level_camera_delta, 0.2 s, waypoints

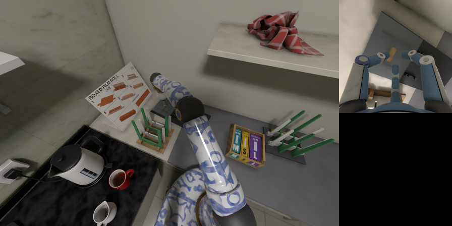R -25 619 613, 17 94 30, 86 0 -51, 32, tips 0 -24 146, 21 12 147, -21 12 146. Base. Camera 1526, 0 78 62, 100 0 0

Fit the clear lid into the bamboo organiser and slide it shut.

R500536501500500500499t500500500i500500500m500500500 B500500500
